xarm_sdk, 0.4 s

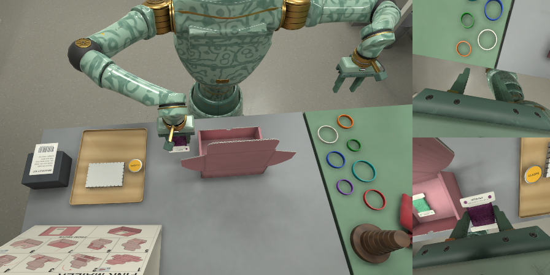R 496 -190 125, 0 0 -100, 1 -100 0, 51. L 358 399 183, 13 1 -99, -1 -100 -1, 51. Base. Camera 883 -135 911, -44 4 -89, 7 100 2
right.set_servo_cartesian([496.1, -189.8, 124.6, -179.8, -0.2, 0.6])
right.set_gripper_position(398)
left.set_servo_cartesian([358.0, 398.6, 183.0, -179.5, -7.2, -0.9])
left.set_gripper_position(392)
base.move(0.0, 0.0, 0.0)

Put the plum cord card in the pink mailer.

right.set_servo_cartesian([494.7, -92.1, 121.8, -179.7, -0.3, 0.8])
right.set_gripper_position(337)
left.set_servo_cartesian([357.9, 398.6, 183.0, -179.5, -7.2, -0.9])
base.move(0.0, 0.1, 0.0)
